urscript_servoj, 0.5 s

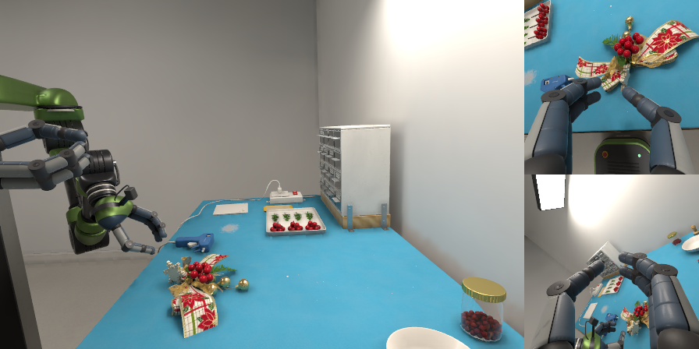R joints 48 25 116 -55 80 -98, 539 -396 352, 87 48 11, 44 -64 -63, 20, tips 0 -19 146, 12 18 146, -12 18 147. L joints -48 28 113 1 -102 108, 522 -149 107, 66 15 -73, -16 -93 -34, 29, tips 0 24 145, 12 -22 146, -12 -23 146. Torso joints 425. Camera 808 -790 364, -3 99 -17, 100 2 -6
servoj([0.8385, 0.4352, 2.0208, -0.9640, 1.3951, -1.7176]) # right
rq_move(215) # right
set_thumb([0.000, -0.019, 0.146]) # right
set_index([0.012, 0.018, 0.146]) # right
set_middle([-0.012, 0.018, 0.147]) # right
servoj([-0.8364, 0.4814, 1.9808, 0.0247, -1.7792, 1.8918]) # left
rq_move(196) # left
set_thumb([0.000, 0.024, 0.145]) # left
set_index([0.012, -0.022, 0.146]) # left
set_middle([-0.012, -0.023, 0.146]) # left
set_torso([0.425])

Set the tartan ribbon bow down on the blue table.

rq_move(214) # right
set_thumb([0.000, -0.020, 0.145]) # right
servoj([-0.8240, 0.5251, 2.1663, 0.0322, -2.0145, 1.8936]) # left
rq_move(197) # left
set_middle([-0.012, -0.022, 0.146]) # left
